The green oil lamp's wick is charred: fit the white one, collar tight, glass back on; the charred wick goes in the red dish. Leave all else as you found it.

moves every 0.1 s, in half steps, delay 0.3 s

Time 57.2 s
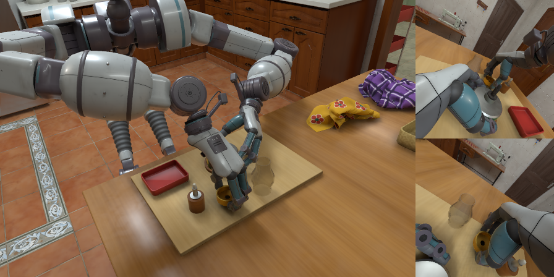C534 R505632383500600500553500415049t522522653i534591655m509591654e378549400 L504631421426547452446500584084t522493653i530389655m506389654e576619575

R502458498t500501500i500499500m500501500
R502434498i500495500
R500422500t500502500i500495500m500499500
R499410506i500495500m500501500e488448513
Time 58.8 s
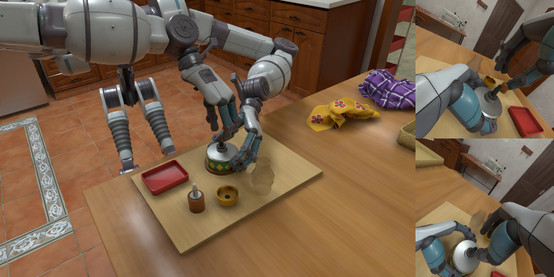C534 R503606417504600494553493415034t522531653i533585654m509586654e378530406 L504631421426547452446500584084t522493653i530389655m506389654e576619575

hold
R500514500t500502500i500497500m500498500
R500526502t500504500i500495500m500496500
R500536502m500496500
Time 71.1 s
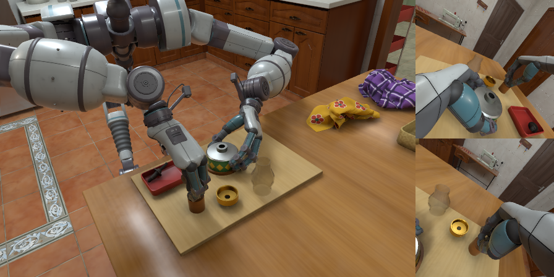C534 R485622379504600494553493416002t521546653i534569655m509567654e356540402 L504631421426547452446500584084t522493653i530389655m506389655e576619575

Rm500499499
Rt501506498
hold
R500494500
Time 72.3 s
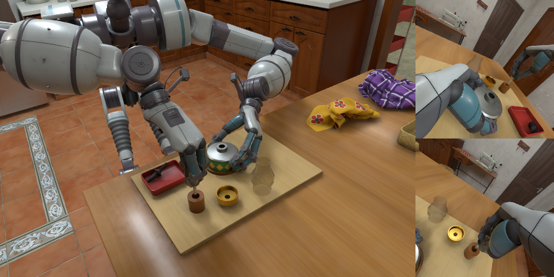C534 R485612379504600494553493416000t521547653i534568654m508567653e355534404 L504631421426547452446500584084t522493653i530389655m506389655e576619575

R544496594e554472506
R545498596e562474507
R545500598e566478508
R542502593t501506498i499495499m500498500e564482507
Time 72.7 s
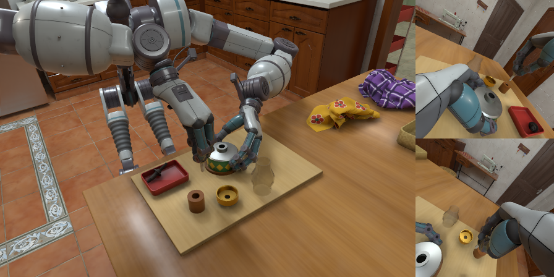C534 R491604393504600494553493416000t521547653i534568654m508567653e359529406 L504631421426547452446500584084t522493653i530389655m506389654e576619575

R536500585t501507498e559484509
R529504566m500497499e549490508
R519512541t501508498i499494498e534498504
R510514519t501507498e518502500
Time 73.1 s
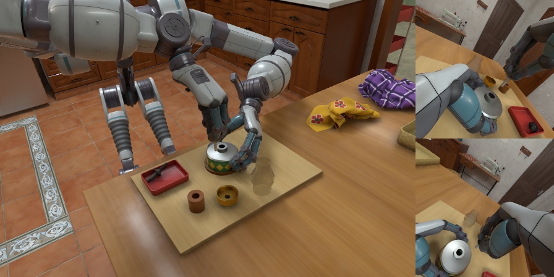C534 R499604412504600494553493416000t521547653i534568655m508567654e372524408 L504631421426547452446500584084t522493653i530389655m506389654e576619575

R503508506502500500500t501505499i499496499m500499500
R500502502
hold
Ri499495498m500498499
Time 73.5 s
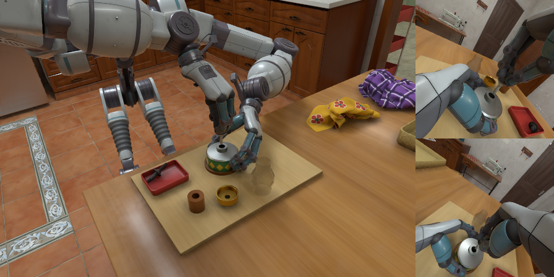C534 R503606420504600494553493416000t521548653i534568655m508567653e380523409 L504631421426547452446500584084t522493653i530389655m506389655e576619575

R500502498
R500514500
R500528500
R500538502
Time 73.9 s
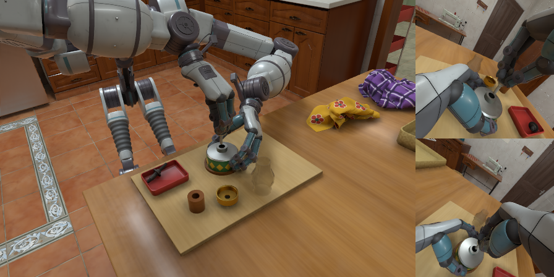C534 R503606420504600495553493416000t521548653i534568655m509567654e380523409 L504631421426547452446500584084t522493653i530389655m506389654e576619575

R500538502
R500532502
R500524500
R500520500
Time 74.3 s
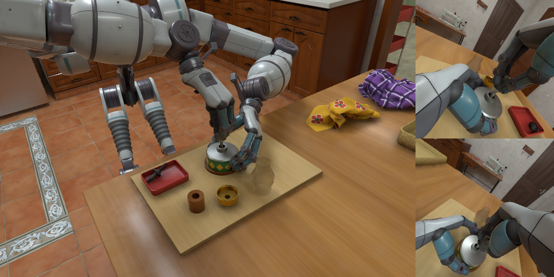C534 R502612420504600495553493416000t521548653i534568655m509567654e381526408 L504631421426547452446500584084t522493653i530389655m506389654e576619575

R500516500
R502510500
hold
hold
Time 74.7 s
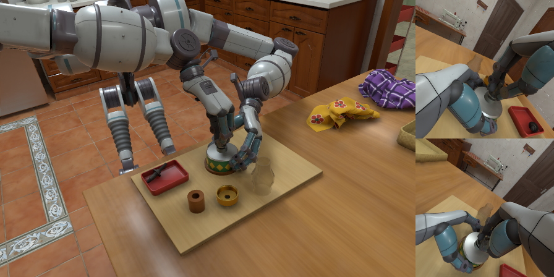C534 R502616420504600495553493416000t521548653i534568655m509567654e382529406 L504631421426547452446500584084t522493653i530389655m506389654e576619575

hold
Rt501504499i499497499m501500500
Rt501495500i500506500m501508501
Rt501486500i500515500m500513500
Rt501483501i500517501m500513500
Rt500487500i499513500m500513500
R500496500
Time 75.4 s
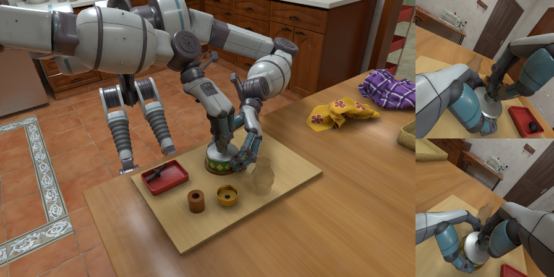C534 R503617420504600495553493416001t521547653i534569655m509568654e383530406 L504631421426547452446500584084t522493653i530389655m506389654e576619575

R500480500e495480507
R500462498t500501500i500499500m500500501
R500446498t500498500i500502500m500502500
R501442494t500494500i500505500m500505500
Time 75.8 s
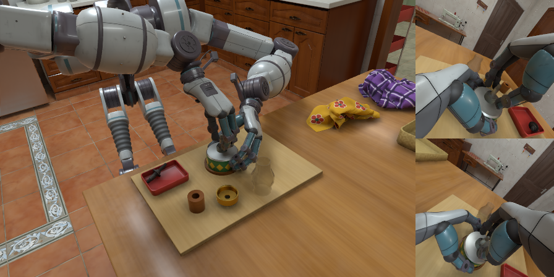C534 R503617420504600495553493416031t521532653i534585655m509583654e383530406 L504631421426547452446500584084t522493653i530389655m506389654e576619575

R501452476502500500500t500491500i500509500m500509500
R503472456504500502500t500489500i500511500m500511500
R505492426504500502500t500489500i500511500m500511500
R505504408504500502500t500491500i500509500m500509500e483520490
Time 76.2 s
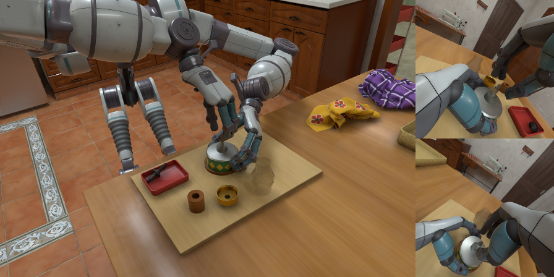C534 R503608420504600494553493416037t521529653i533587655m509587654e381524408 L504631421426547452446500584084t522493653i530389655m506389655e576619575

R504510394504500502500t500494500e483520490
R506512394504500502500
R505522404504500502500
R503540420
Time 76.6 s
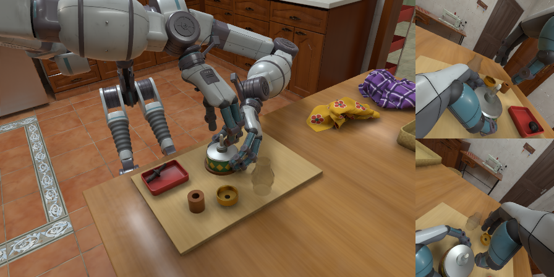C534 R503604407502600497553496415063t521517653i533600655m509600654e377526407 L504631421426547452446500584084t522493653i530389655m506389655e576619575

R502564444
R502578466
R501572488e511536489
R500554498e507520495
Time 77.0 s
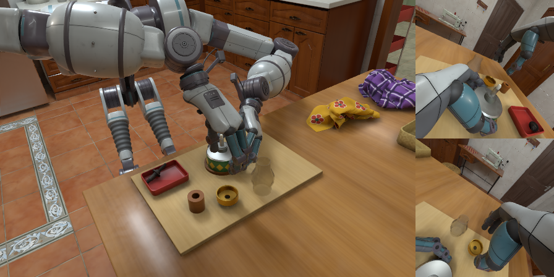C534 R504609388500600500553500415068t521514653i533602655m509602654e376532405 L504631421426547452446500584084t522493653i530389655m506389655e576619575

R500528502e506512497
R500512500500500500500e502506498
hold
hold
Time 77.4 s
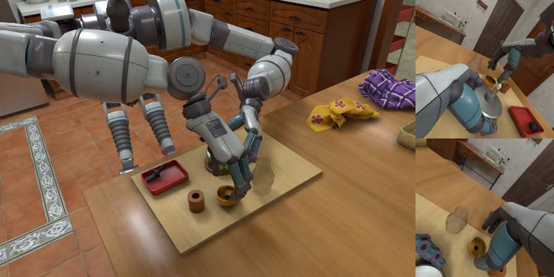C534 R505622383500600500553500415068t521514653i533602655m509602654e378539403 L504631421426547452446500584084t522493653i530389655m506389654e576619575

hold
R500500500
R500504500t500504500i500499500m500498500
R498518500t500505500i500495500m500495500
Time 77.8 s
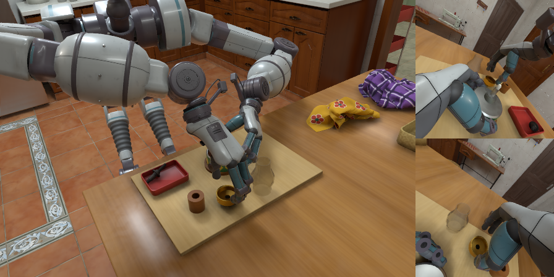C534 R505624383500600500553500415068t521514653i533602655m509602654e378540402 L504631421426547452446500584084t522493653i530389655m506389655e576619575

R498532500t500504500
R496542500t500503500i500499500m500499500
R498538500t500508499i500498499m500497499
R498526502t500501500i500499500m500499500
Rt500499500
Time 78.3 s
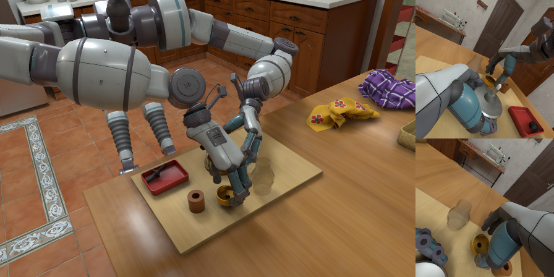C534 R504628383500600500553500415060t521518653i533598655m509598655e378542402 L504631421426547452446500584084t522493653i530389655m506389655e576619575

R500500500
Rt500501500i500498500m500498500
Rt500504500i500495500m500495500
Ri500495500
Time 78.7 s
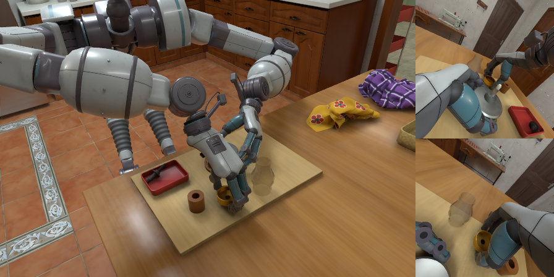C534 R504632383500600500553500415057t521520653i533597655m509597654e378545401 L504631421426547452446500584084t522493653i530389655m506389655e576619575

Rt500504500i500495500m500495500
Rt500499500i500499500m500495500
Rm500499500
Rt500506499i500496499m500498499
Rt501515498i500493498m499496498
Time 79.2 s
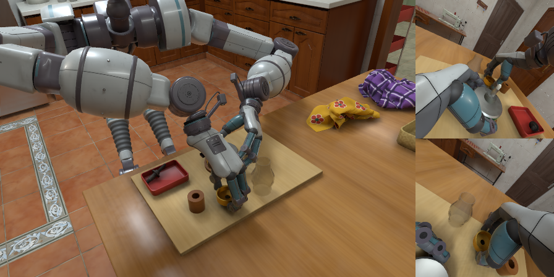C534 R504632383500600500553500415050t521522653i533593655m509592655e378544401 L504631421426547452446500584084t522493653i530389655m506389655e576619575

Rt501519497i499491498m499493498
hold
Rt502517497i499491499m500492498
hold
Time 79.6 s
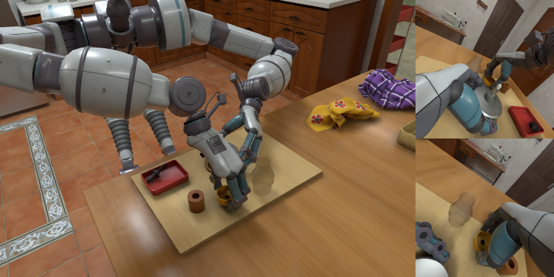C534 R504632383500600500553500415048t521523653i534592654m509591654e378544401 L504631421426547452446500584084t522493653i530389655m506389655e576619575

hold
R500484500t501517497
R500464500
R500436498
